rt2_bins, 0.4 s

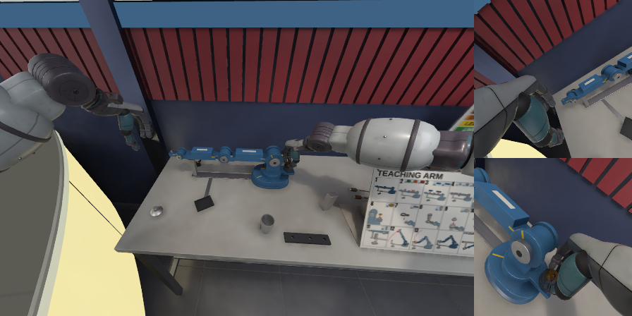R 799 -224 966, 3 0 -100, 96 26 3, 25, tips 21 35 153, 30 81 154, 6 80 154. L 659 380 1174, 0 -1 -100, -100 0 0, 59, tips 22 -18 153, 30 -97 155, 6 -97 155. Base. Head 3 39. Camera 187 5 1482, 78 4 -63, 5 -100 0

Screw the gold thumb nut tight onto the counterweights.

0 128 129 128 130 129 76 238 129 134 126 128 124 126 128 125 127 128 128 128 128 128 128 130 128 128 128 128 128 128 128 128 128 128 128 128 128 128
